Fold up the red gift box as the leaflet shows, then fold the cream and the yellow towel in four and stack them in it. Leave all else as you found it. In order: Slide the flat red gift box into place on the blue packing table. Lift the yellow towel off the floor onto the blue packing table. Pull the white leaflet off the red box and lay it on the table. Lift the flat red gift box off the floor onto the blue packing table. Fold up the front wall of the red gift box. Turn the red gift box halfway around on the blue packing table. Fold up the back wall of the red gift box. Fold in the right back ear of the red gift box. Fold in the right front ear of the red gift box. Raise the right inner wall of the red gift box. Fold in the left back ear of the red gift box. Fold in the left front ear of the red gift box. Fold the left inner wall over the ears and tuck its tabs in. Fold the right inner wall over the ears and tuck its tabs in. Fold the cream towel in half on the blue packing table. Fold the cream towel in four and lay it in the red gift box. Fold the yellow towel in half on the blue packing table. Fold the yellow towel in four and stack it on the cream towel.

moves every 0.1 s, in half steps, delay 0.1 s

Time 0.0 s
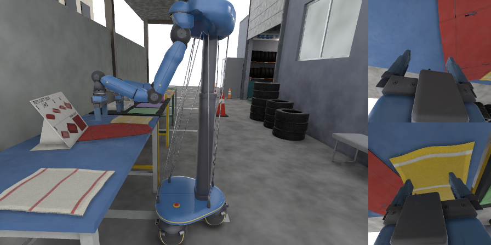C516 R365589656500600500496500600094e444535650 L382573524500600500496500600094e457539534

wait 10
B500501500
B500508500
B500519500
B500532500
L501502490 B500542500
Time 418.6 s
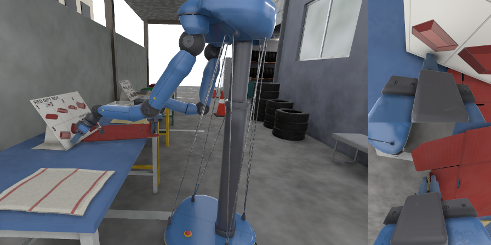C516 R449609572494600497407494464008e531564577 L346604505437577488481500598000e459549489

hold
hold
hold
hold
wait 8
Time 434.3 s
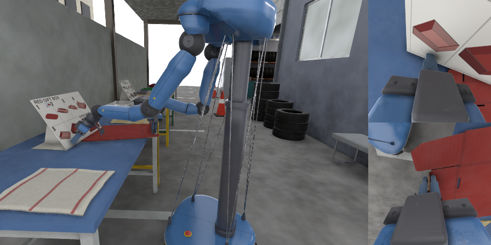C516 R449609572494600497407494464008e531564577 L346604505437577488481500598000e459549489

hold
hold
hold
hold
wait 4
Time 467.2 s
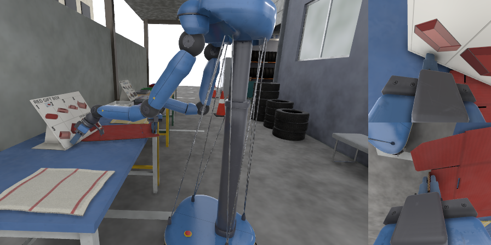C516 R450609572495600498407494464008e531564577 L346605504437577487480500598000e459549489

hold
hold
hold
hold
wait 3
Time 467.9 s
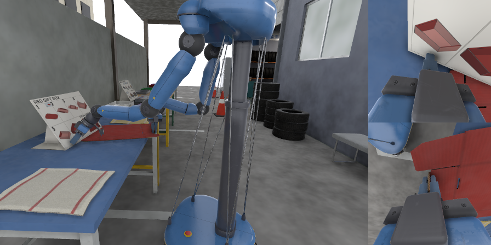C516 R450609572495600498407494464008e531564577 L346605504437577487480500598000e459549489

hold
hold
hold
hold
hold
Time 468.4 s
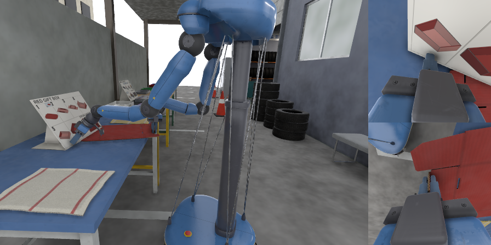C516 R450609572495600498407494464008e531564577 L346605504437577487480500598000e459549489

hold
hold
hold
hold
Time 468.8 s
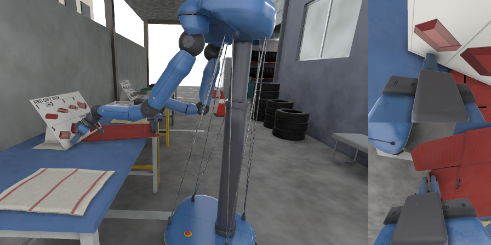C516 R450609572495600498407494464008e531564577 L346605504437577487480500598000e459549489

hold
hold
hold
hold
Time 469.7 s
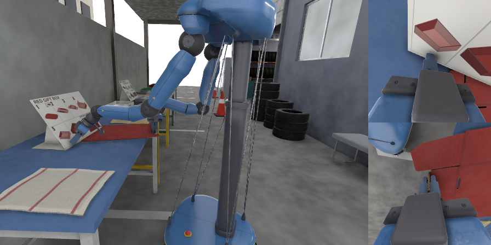C516 R450609572495600498407494464008e531564577 L346605504437577487480500598000e459549489

hold
hold
hold
hold
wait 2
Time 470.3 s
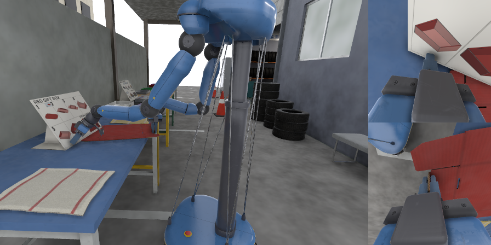C516 R450609572495600498407494464008e531564577 L346605504437577487480500598000e459549489

hold
hold
hold
hold
hold
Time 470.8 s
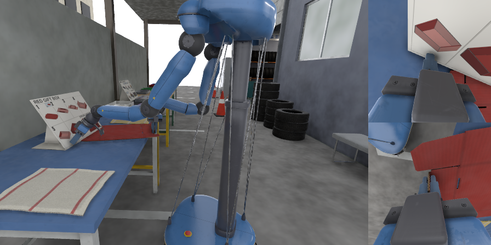C516 R450609572495600498407494464008e531564577 L346605504437577487480500598000e459549489

hold
hold
hold
hold
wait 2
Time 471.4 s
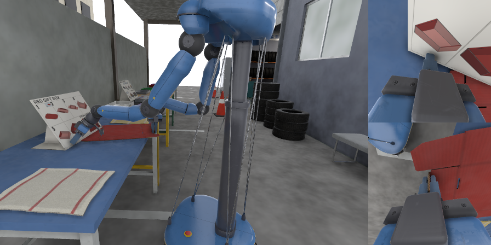C516 R450609572495600498407494464008e531564577 L346605504437577487480500598000e459549489

hold
hold
hold
hold
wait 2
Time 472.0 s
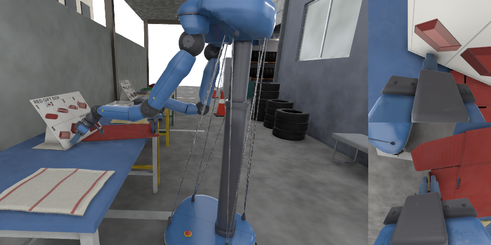C516 R450609572495600498407494464008e531564577 L346605504437577487480500598000e459549489

hold
hold
hold
hold
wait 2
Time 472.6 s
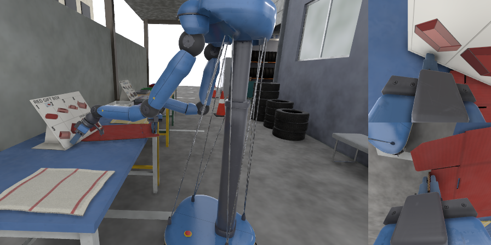C516 R450609572495600498407494464008e531564577 L346605504437577487480500598000e459549489

hold
hold
hold
hold
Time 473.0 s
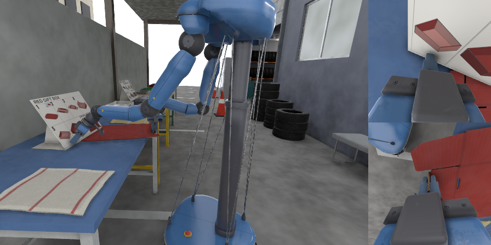C516 R450609572495600498407494464008e531564577 L346605504437577487480500598000e459549489

hold
hold
hold
hold
hold
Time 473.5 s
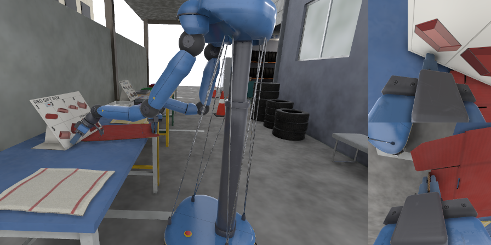C516 R450609572495600498407494464008e531564577 L346605504437577487480500598000e459549489

hold
hold
hold
hold
hold
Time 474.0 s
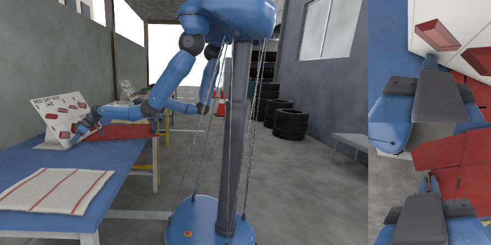C516 R450609572495600498407494464008e531564577 L346605504437577487480500598000e459549489

hold
hold
hold
hold
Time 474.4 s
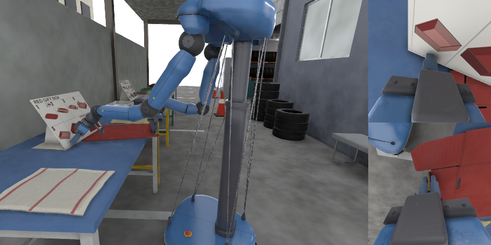C516 R450609573495600498407494464008e531564577 L346605504437577487480500598000e459549489

hold
hold
hold
hold
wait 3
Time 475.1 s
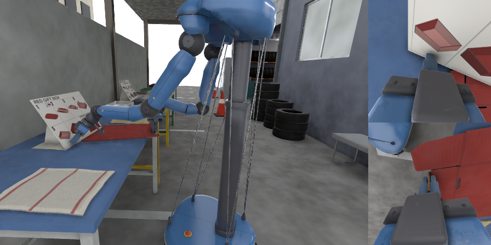C516 R450609573495600498407494464008e531564577 L346605504437577487480500598000e459549489

hold
hold
hold
hold
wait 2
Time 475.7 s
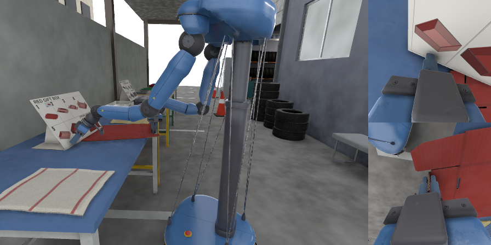C516 R450609572495600498407494464008e531564577 L346605504437577487480500598000e459549489

hold
hold
hold
hold
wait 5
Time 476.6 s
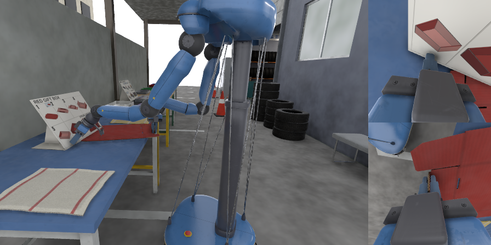C516 R450609573495600498407494464008e531564577 L346605504437577487480500598000e459549489

hold
hold
hold
hold
hold
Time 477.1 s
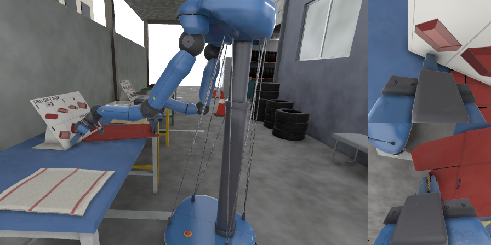C516 R450609573495600498407494464008e531564577 L346605504437577487480500598000e459549489

hold
hold
hold
hold
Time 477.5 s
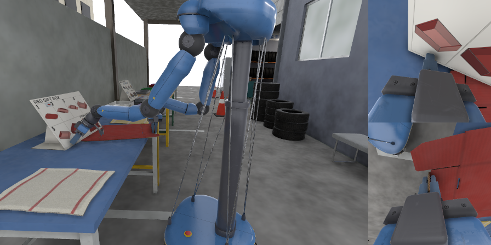C516 R450609573495600498407494464008e531564577 L346605504437577487480500598000e459549489

hold
hold
hold
hold
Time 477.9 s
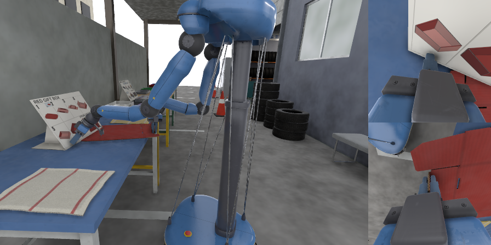C516 R450609573495600498407494464008e531564577 L346605504437577487480500598000e459549489

hold
hold
hold
hold
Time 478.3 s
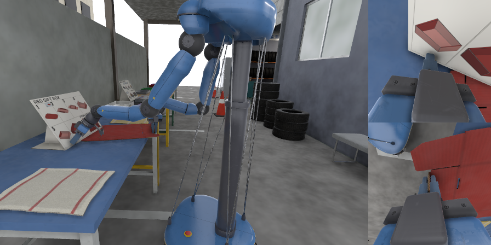C516 R450609573495600498407494464008e531564577 L346605504437577487480500598000e459549489

hold
hold
hold
hold
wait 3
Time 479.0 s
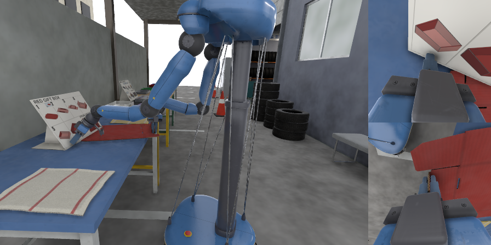C516 R450609573495600498407494464008e531564577 L346605504437577487480500598000e459549489

hold
hold
hold
hold
hold
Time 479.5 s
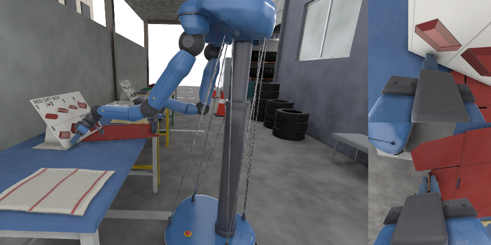C516 R450609573495600498407494464008e531564577 L346605504437577487480500598000e459549489

hold
hold
hold
hold
hold
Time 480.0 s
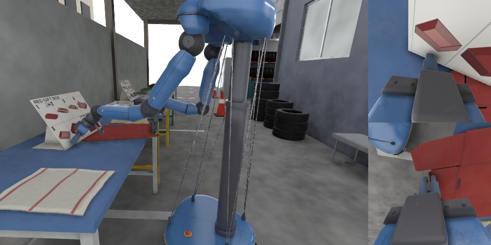C516 R450609573495600498407494464008e531564577 L346605504437577487480500598000e459549489

hold
hold
hold
hold
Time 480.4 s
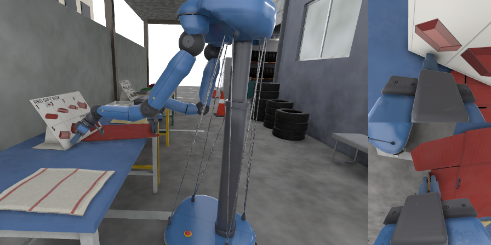C516 R450609573495600498407494464008e531564577 L346605504437577487480500598000e459549489

hold
hold
hold
hold
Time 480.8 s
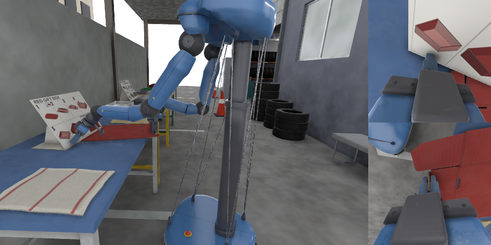C516 R450609573495600498407494464008e531564577 L346605504437577487480500598000e459549489

hold
hold
hold
hold
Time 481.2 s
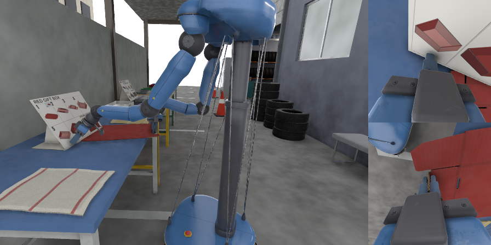C516 R450609573495600498407494464008e531564577 L346605504437577487480500598000e459549489

hold
hold
hold
hold
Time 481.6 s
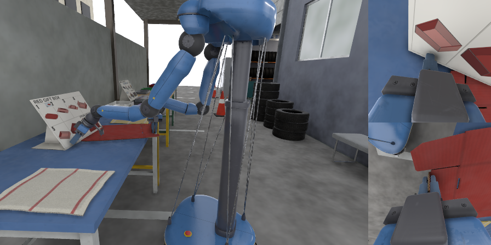C516 R450609573495600498407494464008e531564577 L346605504437577487480500598000e459549489

hold
hold
hold
hold
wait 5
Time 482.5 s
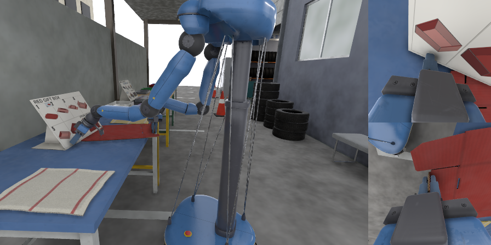C516 R450609573495600498407495464008e531564577 L346605504437577487480500598000e459549489

hold
hold
hold
hold
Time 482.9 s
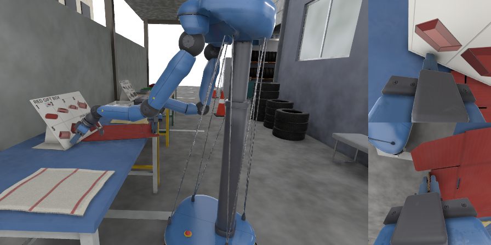C516 R450609573495600498407495464008e531564577 L346605504437577487480500598000e459549489

hold
hold
hold
hold
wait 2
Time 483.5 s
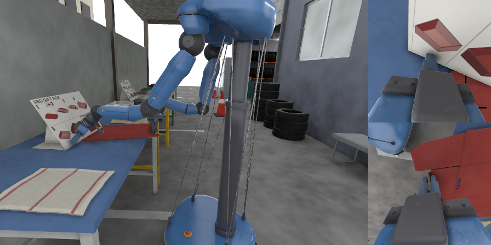C516 R450609573495600498407495464008e531564577 L346605504437577487480500598000e459549489

hold
hold
hold
hold
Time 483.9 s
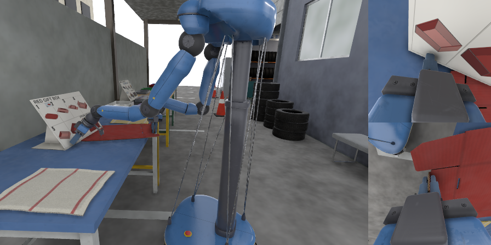C516 R450609573495600498407495464008e531564577 L346605504437577487480500598000e459549489

hold
hold
hold
hold
hold
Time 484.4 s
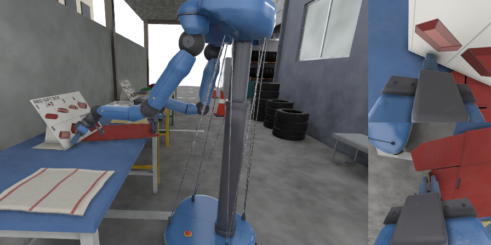C516 R450609573495600498407495464008e531564577 L346605504437577487480500598000e459549489

hold
hold
hold
hold
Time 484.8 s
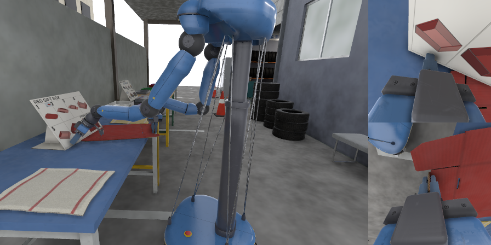C516 R450609573495600498407495464008e531564577 L346605504437577487480500598000e459549489

hold
hold
hold
hold
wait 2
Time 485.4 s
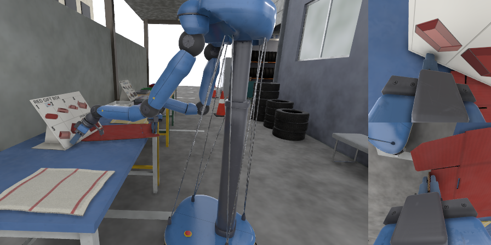C516 R450609573495600498407495464008e531564577 L346605504437577487480500598000e459549489

hold
hold
hold
hold
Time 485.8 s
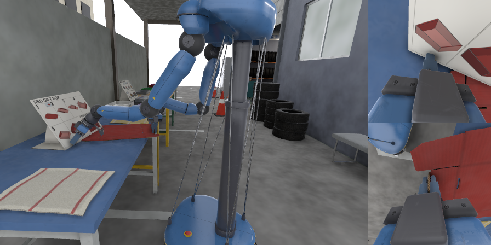C516 R450609573495600498407495464008e531564577 L346605504437577487480500598000e459549489

hold
hold
hold
hold
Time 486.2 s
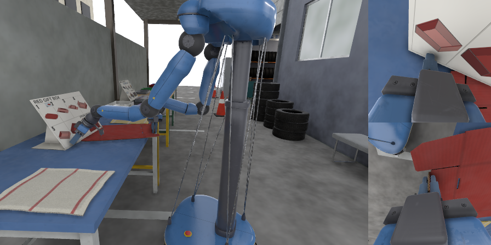C516 R450609573495600498407495464008e531564577 L346605504437577487480500598000e459549489

hold
hold
hold
hold
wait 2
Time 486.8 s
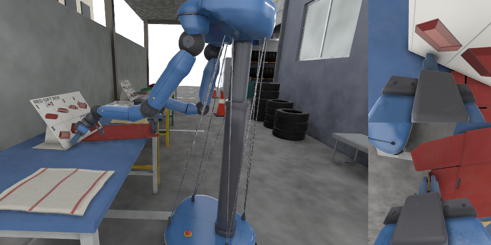C516 R450609573495600498407495464008e531564577 L346605504437577487480500598000e459549489

hold
hold
hold
hold
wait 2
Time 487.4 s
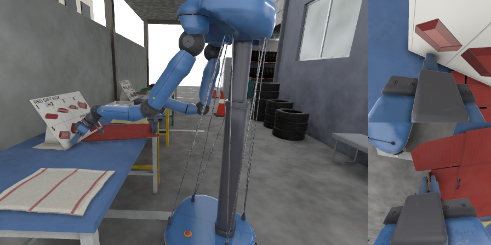C516 R450609573495600498407495464008e531564577 L346605504437577487480500598000e459549489

hold
hold
hold
hold
hold
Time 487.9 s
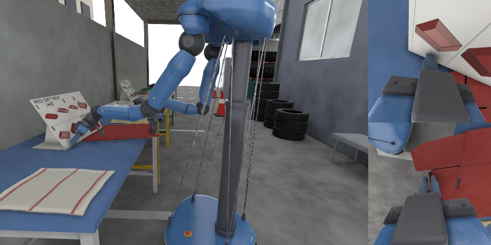C516 R450609573495600498407495464008e531564577 L346605504437577487480500598000e459549489

hold
hold
hold
hold
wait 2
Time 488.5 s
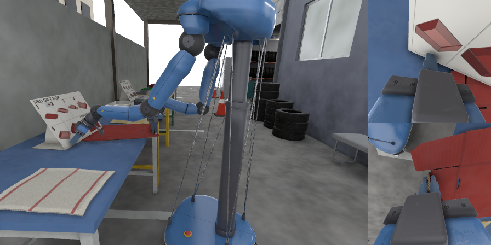C516 R450609573495600498407495464008e531564577 L346605504437577487480500598000e459549489

hold
hold
hold
hold
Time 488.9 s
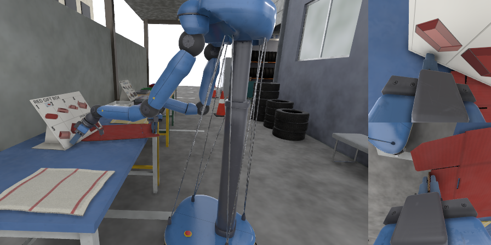C516 R450609573495600498407495464008e531564577 L346605504437577487480500598000e459549489

hold
hold
hold
hold
hold
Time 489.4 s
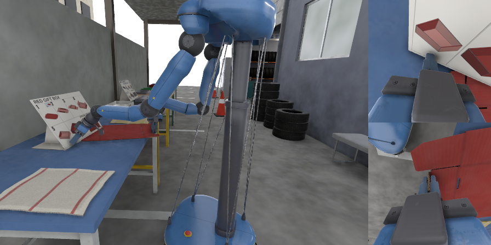C516 R450609573495600498407495464008e531564577 L346605504437577487480500598000e459549489

hold
hold
hold
hold
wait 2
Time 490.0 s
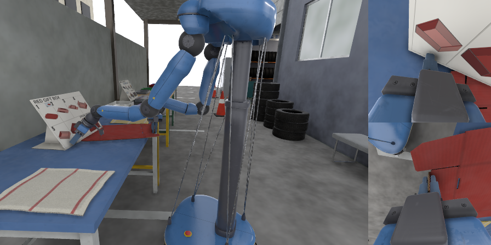C516 R450609573495600498407495464008e531564577 L346605504437577487480500598000e459549489

hold
hold
hold
hold
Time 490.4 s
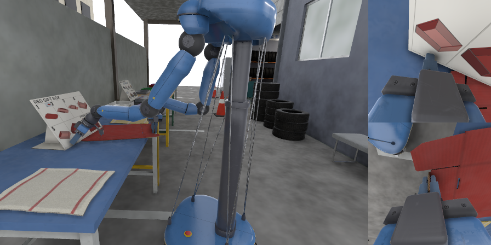C516 R450609573495600498407495464008e531564577 L346605504437577487480500598000e459549489

hold
hold
hold
hold
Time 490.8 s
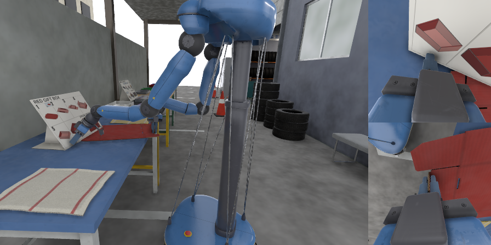C516 R450609573495600498407495464008e531564577 L346605504437577487480500598000e459549489

hold
hold
hold
hold
